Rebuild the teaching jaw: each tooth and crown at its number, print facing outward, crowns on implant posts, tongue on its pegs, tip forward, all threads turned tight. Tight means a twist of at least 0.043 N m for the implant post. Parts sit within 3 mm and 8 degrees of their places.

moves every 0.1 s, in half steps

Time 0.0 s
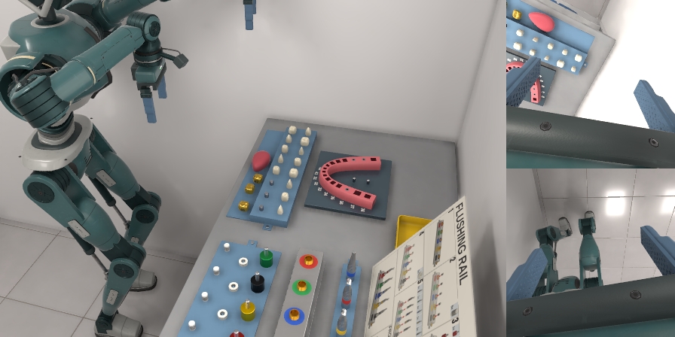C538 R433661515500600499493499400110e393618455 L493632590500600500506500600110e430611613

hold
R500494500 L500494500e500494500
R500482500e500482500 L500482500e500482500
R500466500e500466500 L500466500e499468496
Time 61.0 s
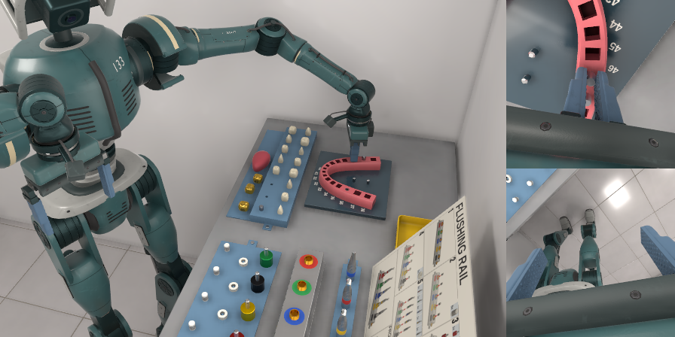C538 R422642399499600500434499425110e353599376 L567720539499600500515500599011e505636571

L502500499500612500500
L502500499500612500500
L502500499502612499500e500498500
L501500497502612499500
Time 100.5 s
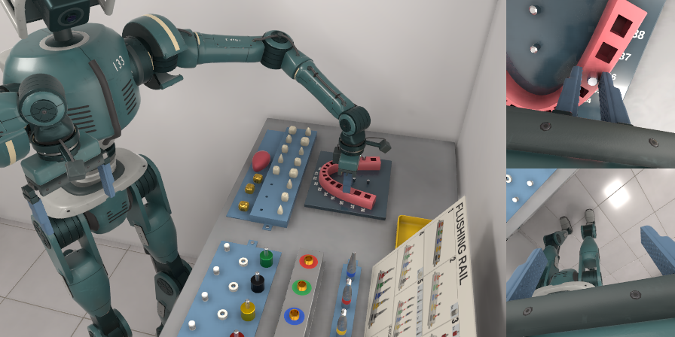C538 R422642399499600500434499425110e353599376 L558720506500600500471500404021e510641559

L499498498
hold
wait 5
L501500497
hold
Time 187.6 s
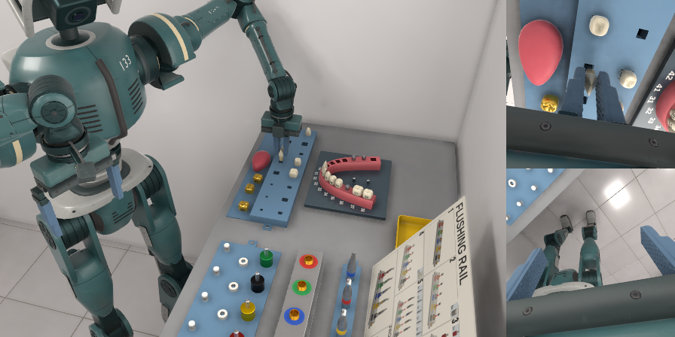C538 R426642398499600500434499425110e357599375 L513718544500600500596500471014e483619598

L566426480501532502500
L600450469501542502500
L619476462500546500500
L617498463501542497500
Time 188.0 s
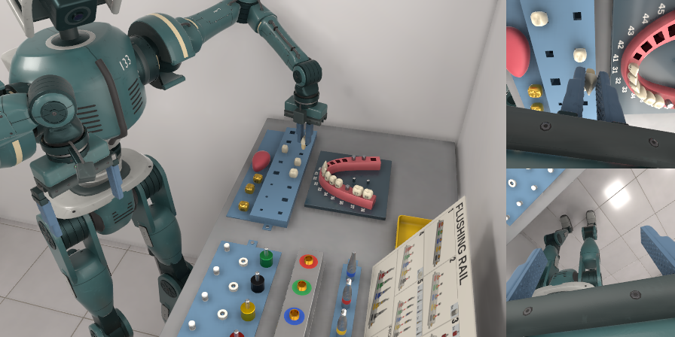C538 R426642398499600500434499425110e357599375 L533703538499600500583501444014e490623594

L593522469501532497500
L563538479502522499500
L532544491500512500500
L511538498
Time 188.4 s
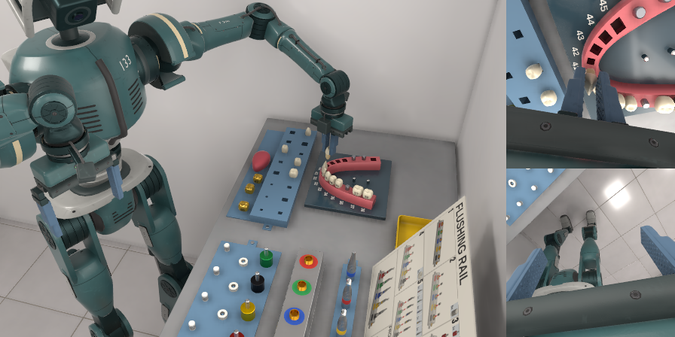C538 R426642398499600500434499425110e357599375 L548710533499600500572501431014e499631585

L501520502
L498506501
hold
hold
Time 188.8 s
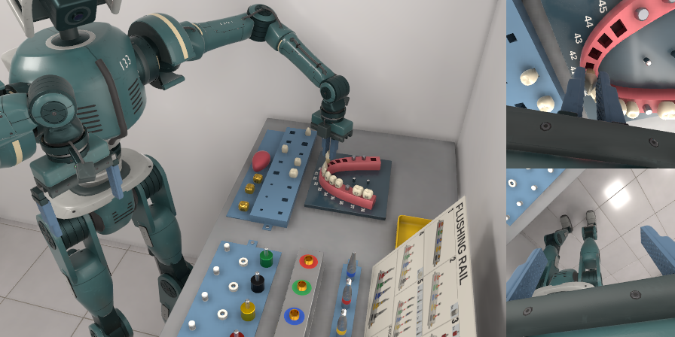C538 R426642398499600500434499425110e357599375 L548712533500600500572500430014e499632584

hold
L501504502
L499508503500498500500
L498512501
L500512500
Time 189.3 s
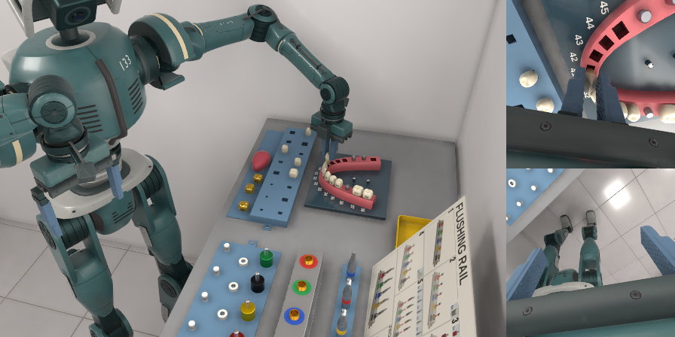C538 R426642398499600500434499425110e357599375 L547714533500600500572500431014e499632584

L500512500
L500512500
L500512500
L500512500
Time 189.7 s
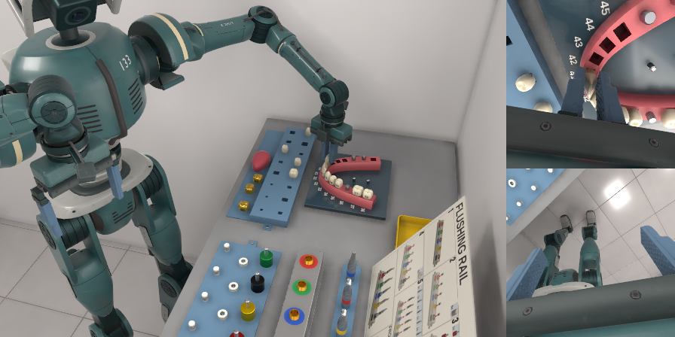C538 R426642398499600500434499425110e357599375 L548716533500600500572500431014e500633583

L500510500
L500510500
L500512500
L500512500
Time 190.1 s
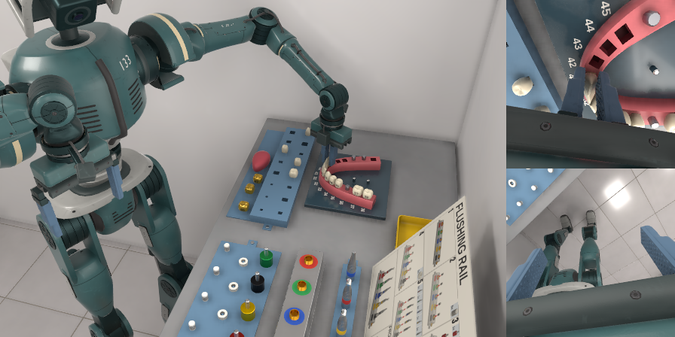C538 R426642398499600500434499425110e357599375 L548719533500600500572500431014e500633583

L500508500
hold
hold
L500500500502500499510
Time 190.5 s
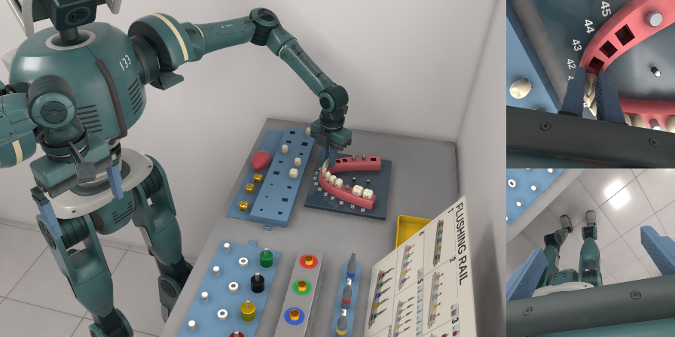C538 R426642398499600500434499425110e357599375 L548720533500600500572500431014e500634583

L500500500500500500508
L499500498500500500500
hold
hold
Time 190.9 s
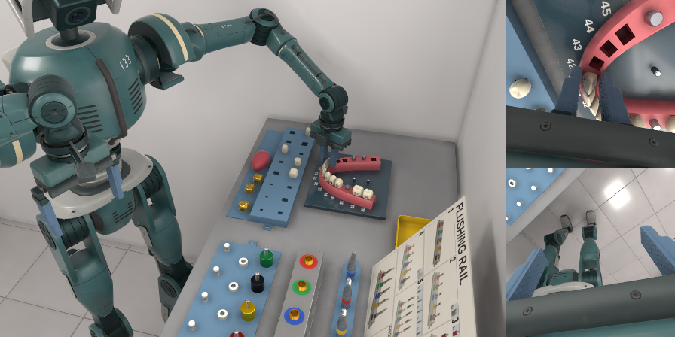C538 R426642398499600500434499425110e357599375 L548720533500600500573500431022e500634583

hold
L500484500
L499468503
L497450517502496499500
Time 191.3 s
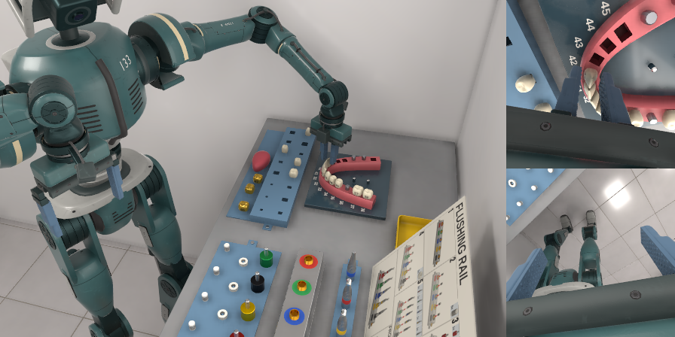C538 R426642398499600500434499425110e357599375 L547715534500600500573500431022e500633584

L493446536502490496506
L484462570506480494500
L477486599510472493503
L474498613512466492500e446462545
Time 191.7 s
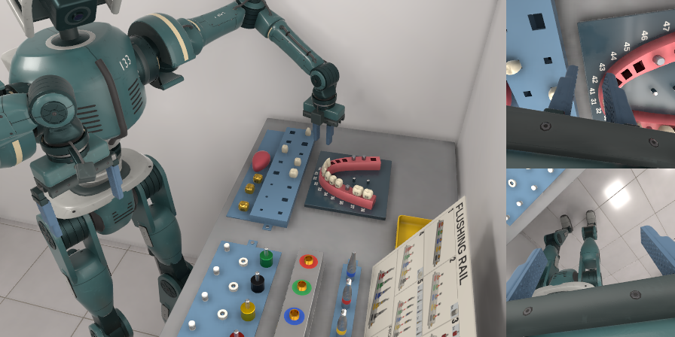C538 R426642398499600500434499425110e357599375 L544709547504600505581500442030e492625592

L476500615513464491500e448466537
L475502610513466494500e452472532
L475506603512470497500e461476524
L482516582509476496500e474478512
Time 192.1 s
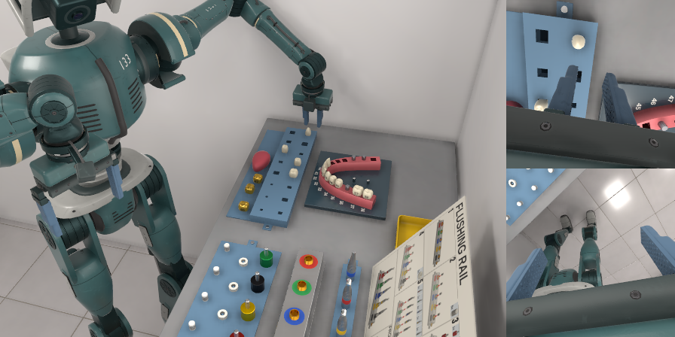C538 R426642398499600500434499425110e357598375 L538710573506599516594500466030e481618599

L485526560508482497500e491492504
L491528533506490498500e502500499
L497524514
L498516504503498501500
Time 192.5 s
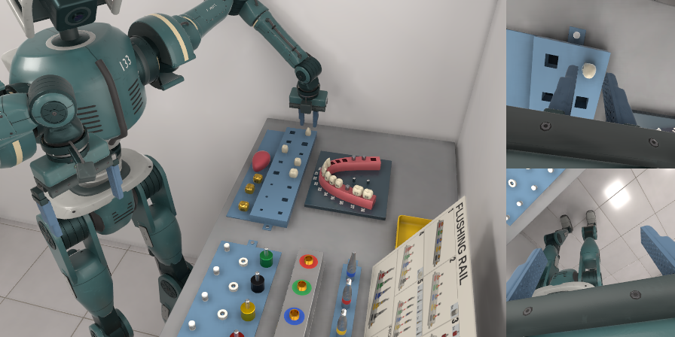C538 R426642398499600500434499425110e357599375 L537715580506598520596500472030e481617599

L500504500500498500500
hold
hold
L500508500
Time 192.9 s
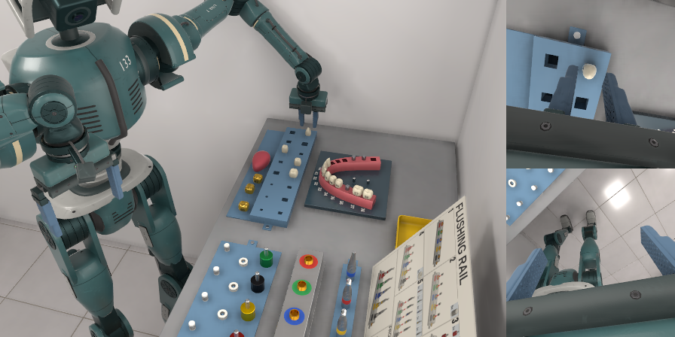C538 R426642398499600500434499425110e357599375 L536716580506598520596500473030e481617599

L501514502
L501522502
L498526501
L499524498
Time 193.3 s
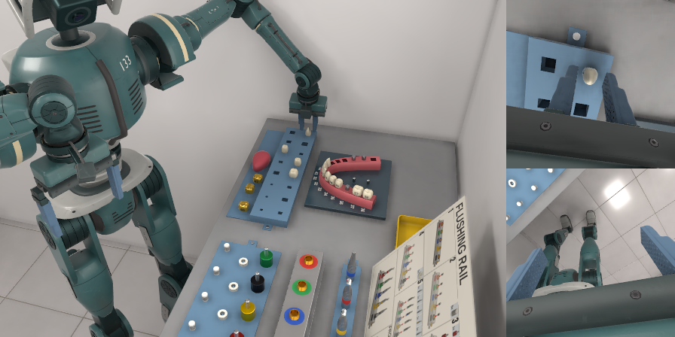C538 R426642398499600500434499425110e357599375 L536721580506598520596500473030e483619598

L500520500
L500514500
L500510500
hold
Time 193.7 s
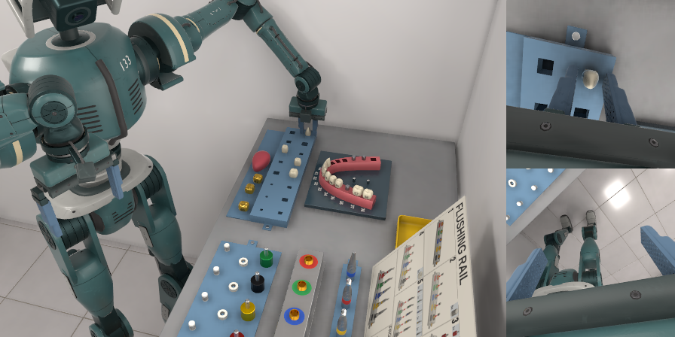C538 R426642398499600500434499425110e357599375 L537723580506598520596500473030e484620597

hold
L500500500500500500470
hold
hold
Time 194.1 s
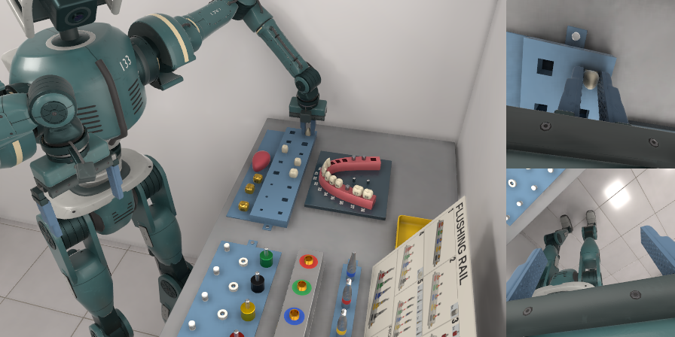C538 R426642398499600500434499425110e357599375 L537723580506598520596500473017e485620597

hold
hold
hold
L500484500
L501464497500502500500
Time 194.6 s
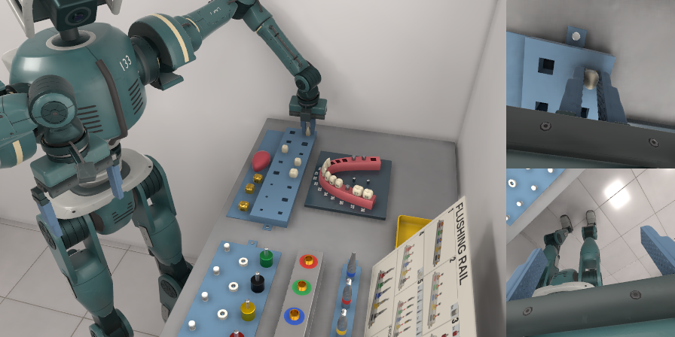C538 R426642398499600500434499425110e357599375 L537721580506598520596500473017e484620597

L503442491500508500500
L508430476500516500500
L519442442500532500500
L531466410500546500500
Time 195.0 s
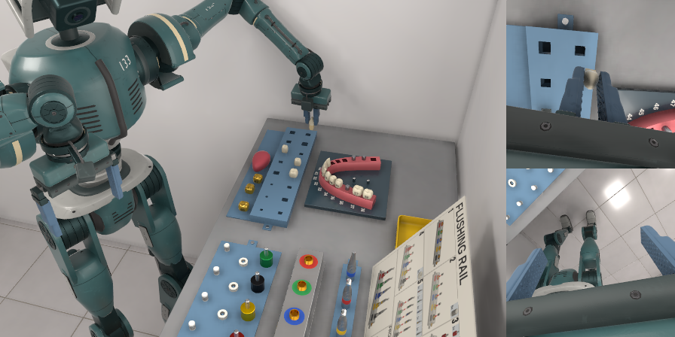C538 R426642398499600500434499425110e357599375 L539709571510598518590500456016e481617599

L536486392501556502500
L538496388500558500500
L536500392500556500500
L532502400500550500500
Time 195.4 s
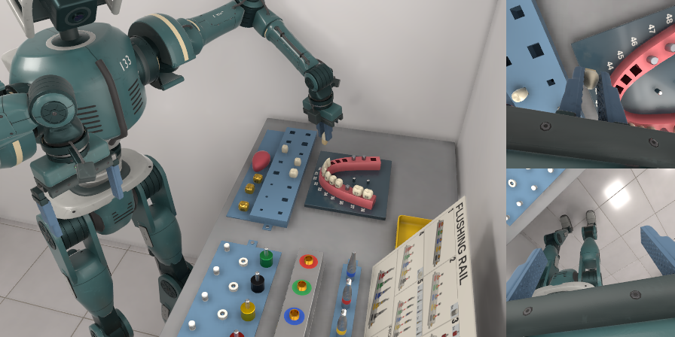C538 R426642398499600500434499425110e357599375 L547708548516598514564501423016e491624593

L526508416500538500500
L522514435499526498500
L513518462497516499500
L506520484
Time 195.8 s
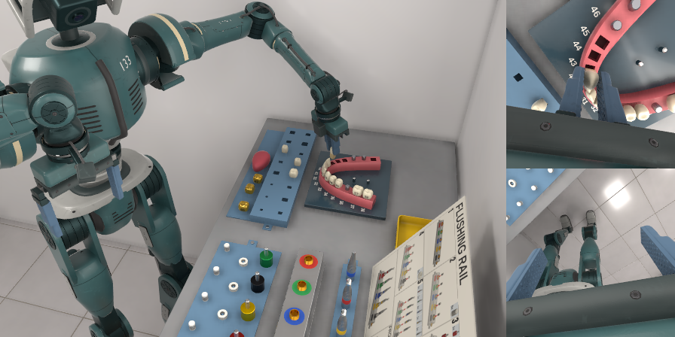C538 R426642398499600500434499425110e357599375 L551711536518598510550500413016e498630586

L499516496500502500500
hold
L500500500
hold
L500500500
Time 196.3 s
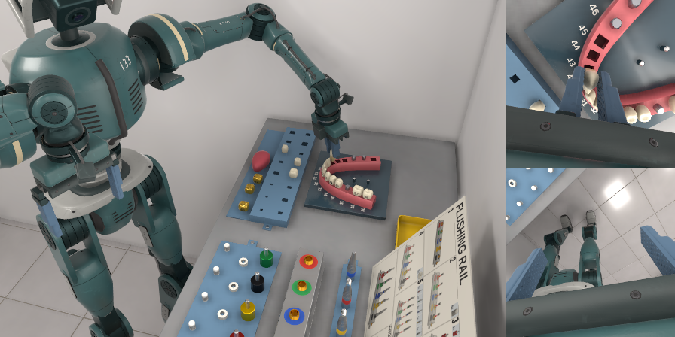C538 R426642398499600500434499425110e357599375 L551712536518598510549500413016e498631585

L500504500
L498508501502498499500
L498512501
L500512500
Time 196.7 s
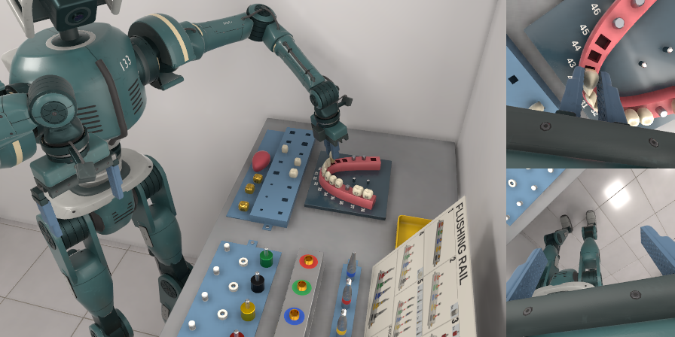C538 R426642398499600500434499425110e357599375 L551714536518598511550500413016e499632585

L500512500
L500512500
L501512502
L501510502
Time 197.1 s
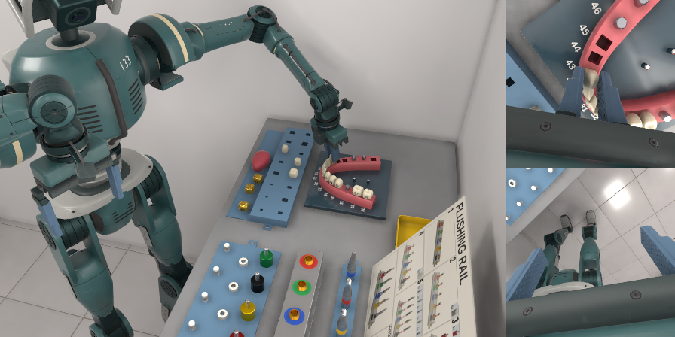C538 R426642398499600500434499425110e357599375 L551716536518598511550500413016e499633584

L500510500
L500512500
L500512500
L498512501
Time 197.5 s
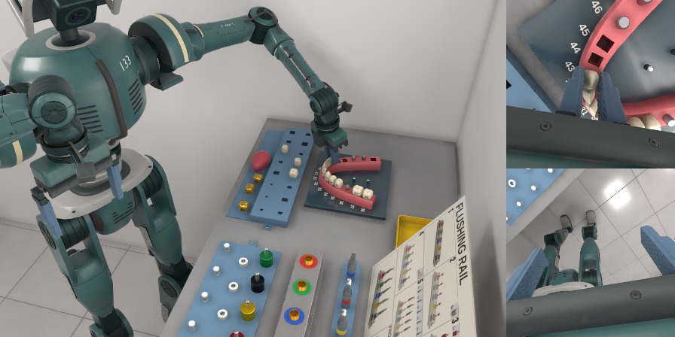C538 R426642398499600500434499425110e357599375 L551719536518598511550500413016e499633584

L498508501
hold
L500502500
hold
L500502500500500500510
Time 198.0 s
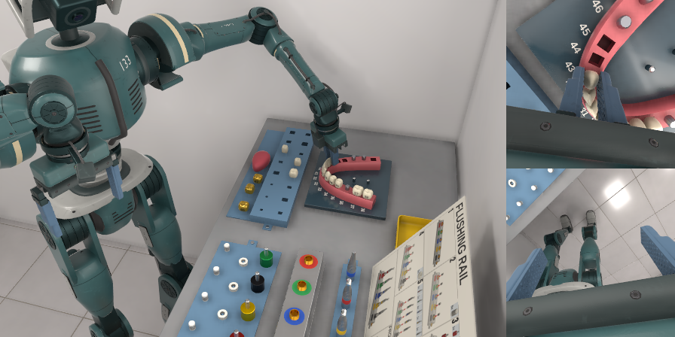C538 R426642398499600500434499425110e357599375 L551719536519598511550500413016e499634584

L500502500500500500508
hold
hold
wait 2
L502480499
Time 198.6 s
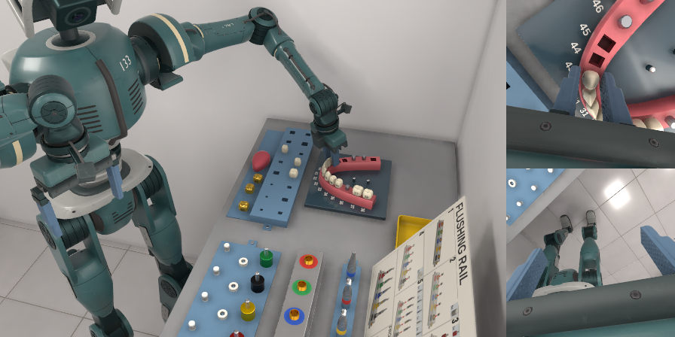C538 R426642398499600500434499425110e357599375 L551720536519598511550500413024e500634584

L497462502498498501500
L474450515498488504503
L449452532496474505506
L424468548492454510500
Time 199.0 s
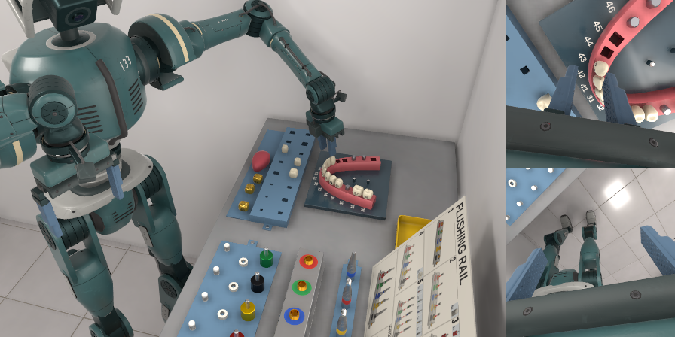C538 R426642398499600500434499425110e357599375 L546710539516598511558500419030e495628589

L405490559489440512500e441454552
L400504559486434512500
L405510556485438510500
L420522549487448509500
